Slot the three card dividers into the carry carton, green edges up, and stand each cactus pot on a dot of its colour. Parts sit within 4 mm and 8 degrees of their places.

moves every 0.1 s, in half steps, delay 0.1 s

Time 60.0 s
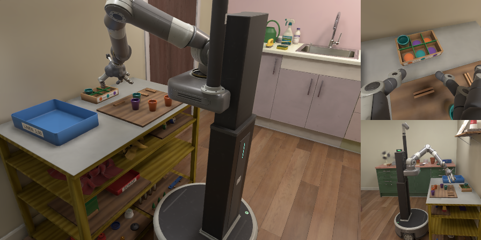C528 R403630614465578551582500557072t500451676i530624657m500547678r470622659e449516500

R590502461504538499500
R588504461504538499500
R588502460504538499500
R588502461504538499500
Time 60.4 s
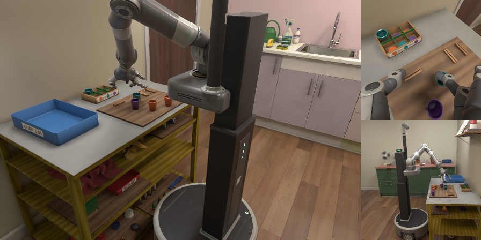C528 R423631605480577560595499532073t500451676i530624657m500547678r470622659e457509492

R588502461502540499500
R588502461502540499500
R589502463504538499500e527464512
R586504462504538499500e521476506
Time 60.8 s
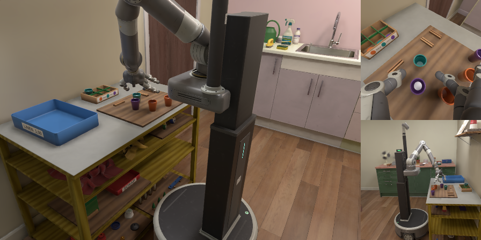C528 R443631596498576565600500503073t500451676i530624657m500547678r470622659e464499494

R579508465501534497500e513484506
R569512472501526497500e505494502
R547516482501516497500
R528516488499508498500
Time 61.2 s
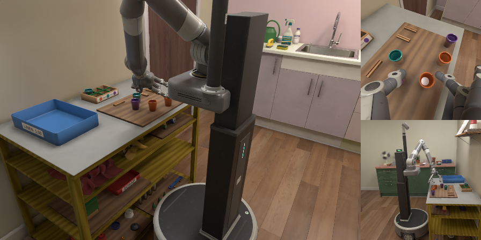C528 R460633589513574565598499481073t500451676i530625657m500547678r470622659e466498493

R513510495
R504504499
hold
hold
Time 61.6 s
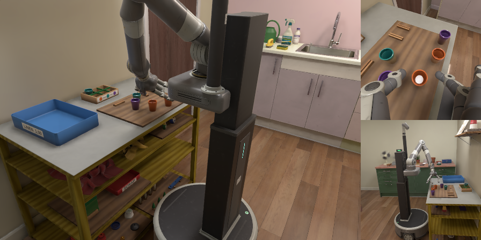C528 R462634588515575565598499479073t500451676i530624657m500547678r470622659e465499493

R500514500t500504500m500496500r500503497
R500528500t500512500m500488500
R500538500t500512500m500488500
R500544500t500512500m500488500r500503497
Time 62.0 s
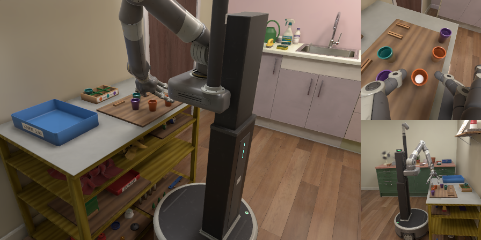C528 R462639588515575565598499479060t500457676i530624657m500540678r470622660e461505490

R500536500t500503499i500499501m500496499r500503497
R500524500t500506499i500495504m500491498r500500499
R500512500500500500500t500502500i500500499m500497500r500504497e492510501
Rt500506499i500499501m500493499r500503497e497502503
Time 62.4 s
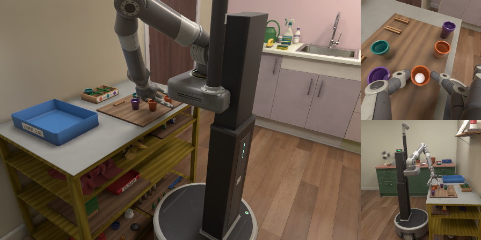C528 R462646588515574565598499479047t500463676i530622659m500533678r470619662e457512489

Rt500509498i500494505m500488497r500499500
Rt500510498m500486497r500494504
R500498500t500509498i500492506m500487497r500494505
R500482500t500507499i500492506m500489498r500496503
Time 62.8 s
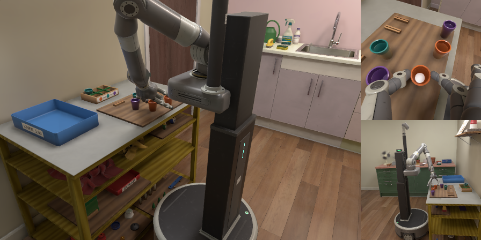C528 R462646588515574565598499479045t500464676i530617663m500533678r470612667e457512489

R500462500t500506499i500492505m500491498r500498501
R498438501500498500500i500492505
R491422505500494500500t500505499i500492505m500492498r500501499
R467428515500486500500i500492505
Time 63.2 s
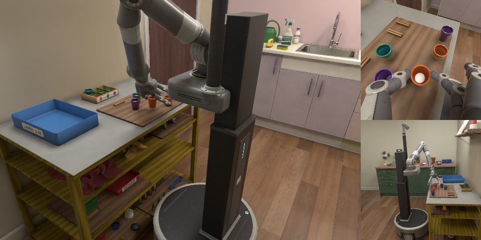C528 R461635588514575565598498480046t500464676i530607670m500533678r470605672e466497494

R441444526500478500500m500493498r500506496
R421468533502472499500i500497501r500507495
R411488537503470501500t500504499i500500499r500507495
R409498537503472501500i500502499m500493499
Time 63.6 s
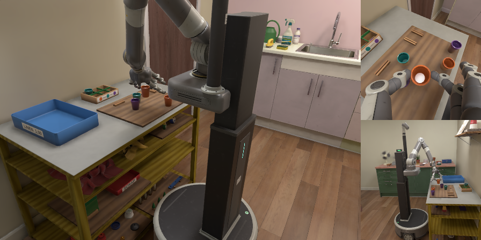C528 R447625594503575566600498498046t500464676i530600674m500533678r470606671e469492499

R409500537500472500500
R407500538500470500500i500502499r500507495
R407500538501468502500i500501499
R407500536501468502500i500502499
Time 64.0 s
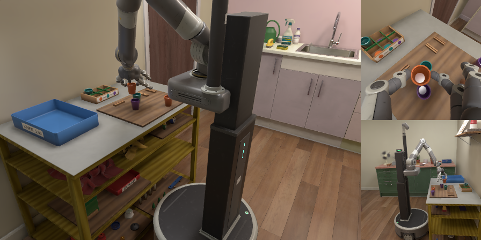C528 R426625603488575566598498520046t500464676i530603672m500533678r470608670e461499500

R407500536501470502500
R407500538501470502500e456562490
R407500538501470502500e457558504
R405498539499470503500e458556512
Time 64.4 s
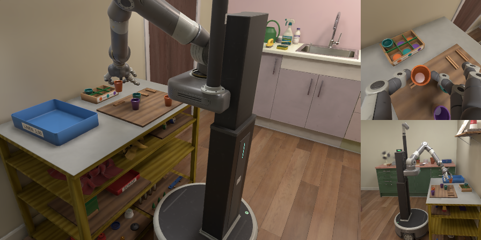C528 R406625611473574561591498542046t500464676i530605671m500533678r470609669e452510501

R405500539498468501500e460554524
R407504538500468500500e463548534
R411508537501472502500
R422512531499476503500
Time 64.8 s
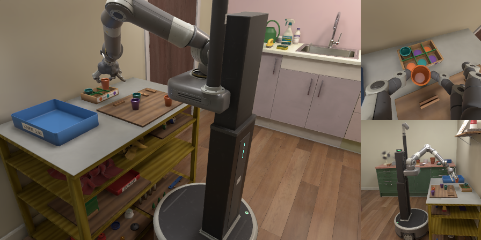C528 R385625620460575553579498561046t500464676i530605671m500533678r470609669e444520509

R439518525501480502500
R461522515501488502500
R479522507
R492512501
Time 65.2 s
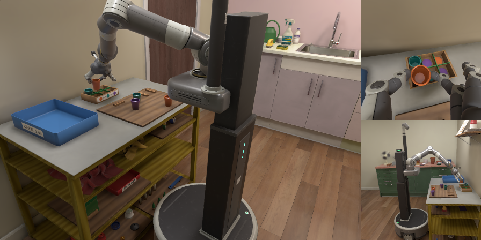C528 R373629625454574548571498570046t500464676i530605671m500533678r470609669e440526515

R497504499
hold
hold
R500518500
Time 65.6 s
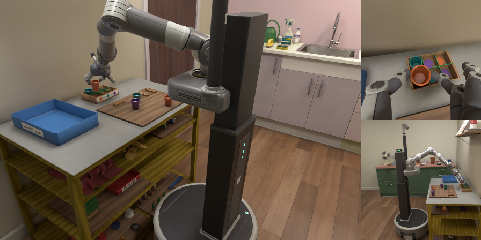C528 R372630625454574548571499570046t500464676i530605671m500533678r470609669e440527515

R499534498
R497546499i500501499m500494498r500505496
R500552500
R503548501t500503499i500502499
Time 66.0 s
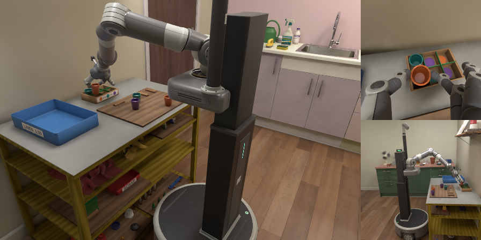C528 R372639625454574548571499570046t500464676i530605671m500533678r470610669e437536515

R500540500
R499528498
R500518500
R503508501
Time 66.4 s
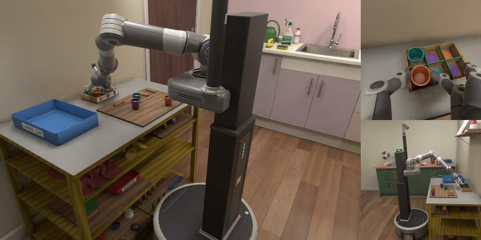C528 R372647625454574548571499570046t500464676i530607670m500533678r470609669e435542514

hold
R500498500
hold
R500500500t500503500m500495500r500505497
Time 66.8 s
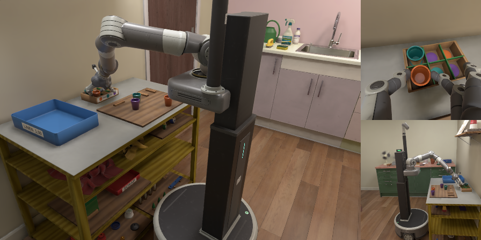C528 R372647625454574548571499570046t500464676i530607670m500533678r470609669e435543514

R500500500500498500500t500501500m500498500r500502499
Rt500499500m500501500r500499500
Rt500498500m500502500
R502498499t500496500m500503500r500498502
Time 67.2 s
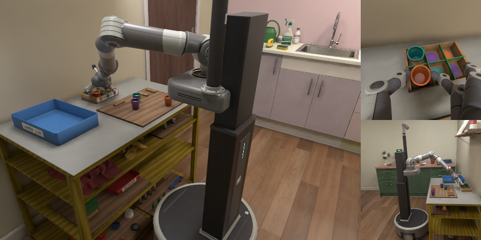C528 R372647625453574548571499571049t500463676i530607670m500535678r470609669e435543514

R502494499500502500500t500495500m500504500r500501500
R500488500t500489500i500508494m500511500r500508495
R500476500i500513491r500511492
R504460501i500514490r500511491
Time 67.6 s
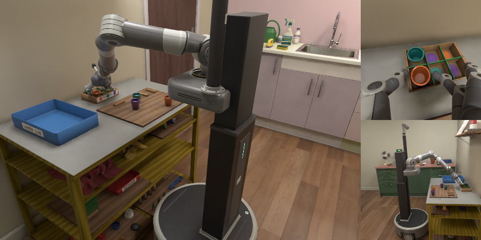C528 R372644625454574548571499570066t500454676i530614666m500544678r470615665e436540514

R518440496500506500500i500509492r500509492
R537430492500514500500i500505496m500502500r500505496
R568450487500526500500i500503497r500505496
R594478485500534500500i500505496r500505496
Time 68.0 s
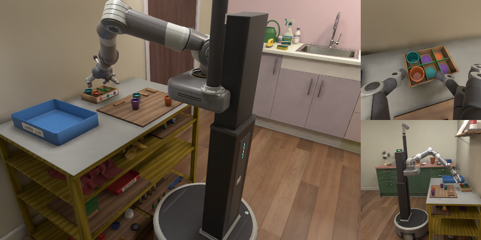C528 R381632623459574553579499562072t500451676i530621660m500547678r470621660e441526511

R604494482502536499500
R605500481502538499500
R606502483502538499500i500501499
R606502483502538499500
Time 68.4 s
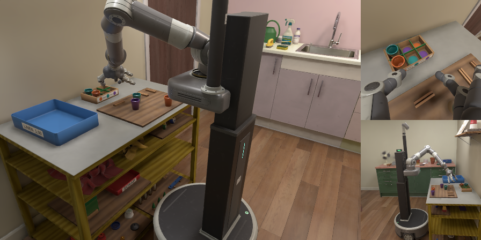C528 R404631619475573563593499538073t500451676i530625657m500547678r470624657e447518502

R606502483502538499500
R606502483501538497500
R608502482501538497500
R607502485502538499500
